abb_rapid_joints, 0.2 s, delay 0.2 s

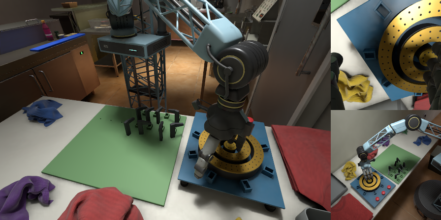R joints -42 64 29 62 -31 61 -89, 543 724 129, 1 0 -100, -95 31 -1, 151, tips 0 -89 176, 30 86 178, 0 86 178, -30 86 178. Torso joints 574. Camera 889 744 533, -70 -39 -60, -47 88 -3
MoveAbsJ [-42.4,64.0,29.4,62.1,-31.2,60.6,-89.5], vmax, fine, tool0;
g_MoveTo 151.1;
Set_thumb [0.0,-88.8,176.3];
Set_index [30.3,85.9,178.4];
Set_middle [0.0,85.6,178.4];
Set_ring [-30.3,85.8,178.4];
Set_torso [573.8];

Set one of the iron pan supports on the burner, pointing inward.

MoveAbsJ [-39.3,60.4,31.8,71.3,-33.7,58.8,-99.6], vmax, fine, tool0;
g_MoveTo 122.5;
Set_thumb [0.0,-74.5,176.2];
Set_index [30.3,69.3,178.3];
Set_middle [0.0,69.6,178.2];
Set_ring [-30.3,69.2,178.4];
